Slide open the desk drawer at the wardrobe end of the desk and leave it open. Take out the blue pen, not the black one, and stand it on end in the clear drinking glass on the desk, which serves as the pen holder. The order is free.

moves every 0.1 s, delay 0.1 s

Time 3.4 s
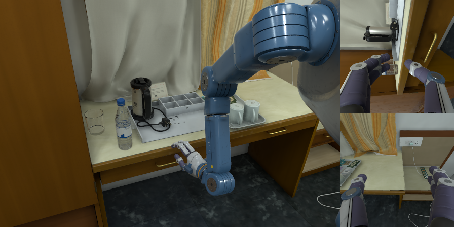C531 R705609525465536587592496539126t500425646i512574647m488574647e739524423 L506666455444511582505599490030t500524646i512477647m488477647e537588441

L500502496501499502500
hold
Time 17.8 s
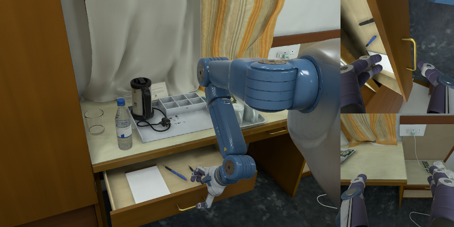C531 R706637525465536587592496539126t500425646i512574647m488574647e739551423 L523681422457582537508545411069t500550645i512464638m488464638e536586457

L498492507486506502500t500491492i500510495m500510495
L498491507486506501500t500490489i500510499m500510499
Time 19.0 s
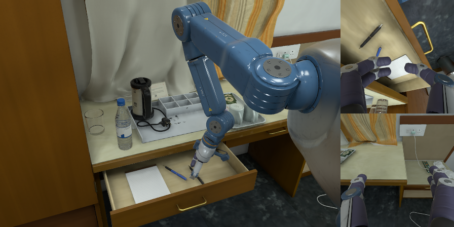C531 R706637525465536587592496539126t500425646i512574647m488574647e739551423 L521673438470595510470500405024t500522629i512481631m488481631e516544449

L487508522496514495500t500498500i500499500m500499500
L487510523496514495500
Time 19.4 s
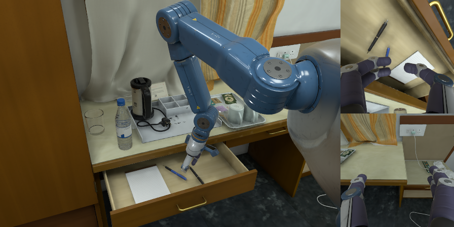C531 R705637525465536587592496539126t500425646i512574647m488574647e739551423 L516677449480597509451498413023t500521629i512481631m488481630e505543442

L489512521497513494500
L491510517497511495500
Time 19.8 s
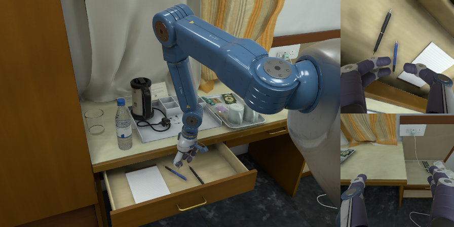C531 R705637525465536587592496539126t500425646i512574647m488574647e739551423 L512682458489599508437499423023t500520629i512480631m488481630e503545440

hold
hold
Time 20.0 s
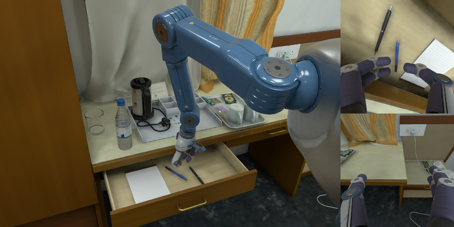C531 R706637525465536587592496539126t500425646i512574647m488574647e739551423 L512683459491599507434500425023t500520629i512480631m488481630e503545440

L500512495
L500524495
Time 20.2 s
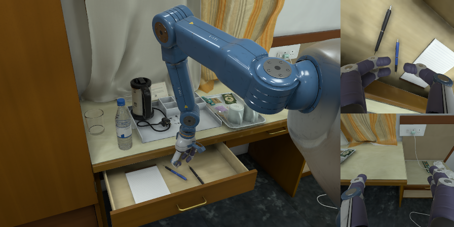C531 R705637525465536587592496539126t500425646i512574647m488574647e739551423 L511683459491599508434500425023t500520629i512480631m488481630e503545440

L500533496500501500500
L500536497
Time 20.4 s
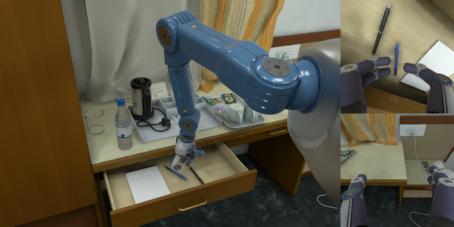C531 R706637525465536587592496539126t500425646i512574647m488574647e739551423 L511689459491599507434500425023t500520629i512480631m488481630e505549443

L501532496
L501524496
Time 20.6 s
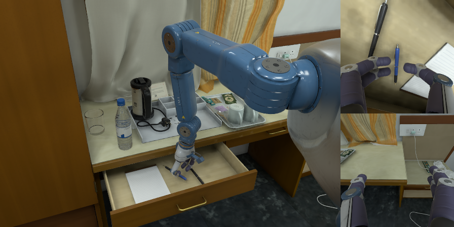C531 R705637525465536587592496539126t500425646i512574647m488574647e739551423 L511697459491599507434500425023t500520629i512480631m488481630e509556447

L500517497
L500512497
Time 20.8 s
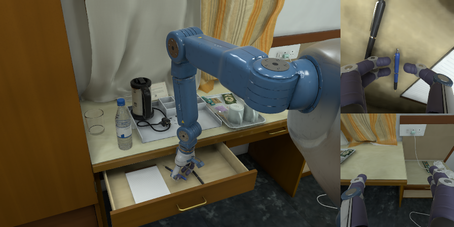C531 R705637525465536587592496539126t500425646i512574647m488574647e739551423 L512701459491599507434500425023t500520629i512480631m488481630e512561450

L500507497
hold
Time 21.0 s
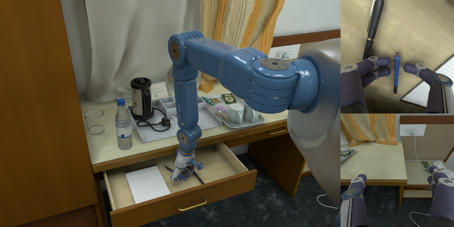C531 R706637525465536587592496539126t500425646i512574647m488574647e739551423 L512703459491599508434500425022t500520629i512481629m488481630e513564450

hold
Lt500496500i500503501m500505500
hold
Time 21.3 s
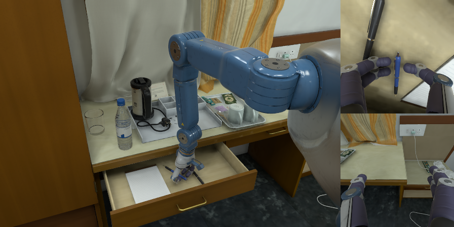C531 R706637525465536587592496539126t500425646i512574647m488574647e739551423 L512703459491599508434500425022t500520629i512481629m488481630e513564451

Lt500496500m500505500
Lt500497500i500503501m500505500
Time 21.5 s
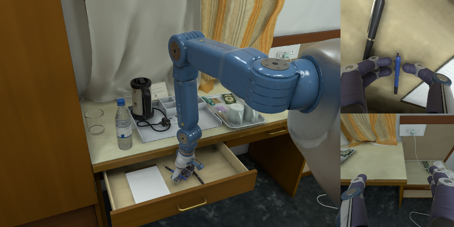C531 R706637525465536587592496539126t500425646i512574647m488574647e739551423 L512703459491599508434500425017t500518629i512483629m488484631e513564451

Lt500497500i500503501m500505500
Lm500505500
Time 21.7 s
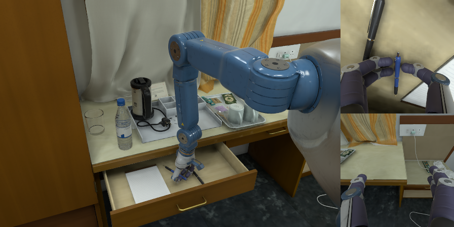C531 R706637525465536587592496539126t500425646i512574647m488574647e739551423 L512704459491599508434500425014t500516629i512484629m488486631e513564451

Lt500497501i500503502m500505500
Lt500502501i500503502m500499500
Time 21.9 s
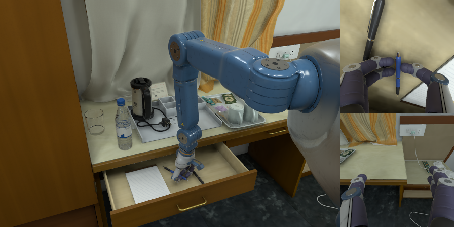C531 R706637525465536587592496539126t500425646i512574647m488574647e739551423 L512704459491599508434500425010t500514629i512486629m488489631e513564451

L498501497t500502500i500503501
Lt500499499i500499500m500502499
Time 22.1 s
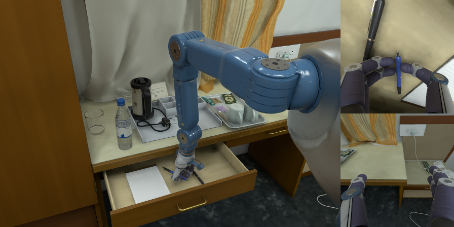C531 R706637525465536587592496539126t500425646i512574647m488574647e739551423 L512703459491599508434500425009t500514630i512487630m488489631e513564451

Lt500496498i500499500m500505498
L499501497t500494498i500501500m500506498
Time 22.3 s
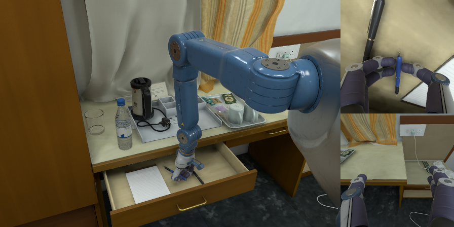C531 R706637525465536587592496539126t500425646i512574647m488574647e739551423 L512703459491599508434500425010t500515629i512488630m488488631e513564450

Lt500495498i500502500
hold
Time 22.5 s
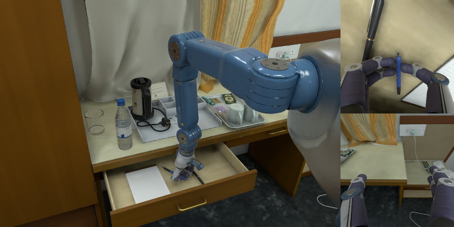C531 R706637525465536587592496539126t500425646i512574647m488574647e739551423 L512703459491599508434500425007t500514629i512488629m488490630e513564450

hold
L499493497t500495498i500502499
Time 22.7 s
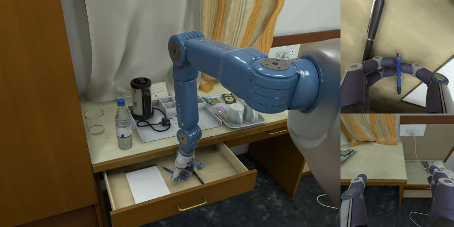C531 R706637525465536587592496539126t500425646i512574647m488574647e739551423 L512703459491599508434500425007t500513629i512488629m488490631e513564451

L499486497501498500500
L500484497503494499500
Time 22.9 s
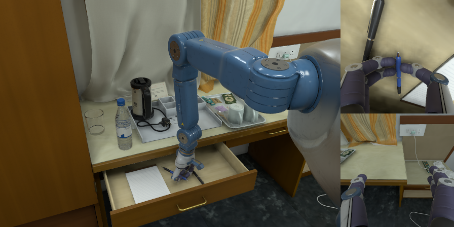C531 R706637525465536587592496539126t500425646i512574647m488574647e739551423 L512702459491599508434500425007t500513629i512488630m488490631e513563450

L501487496504489498500
L500487494505485497500
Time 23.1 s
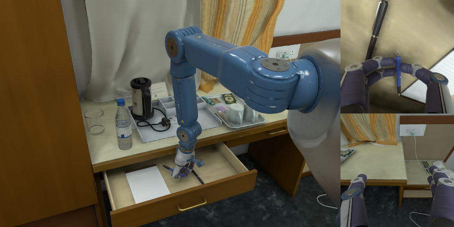C531 R706637525465536587592496539126t500425646i512574647m488574647e739551423 L512699459492599509436502423007t500513629i512488630m488490631e510560449

L499486493505483497500
L499484493506482497500
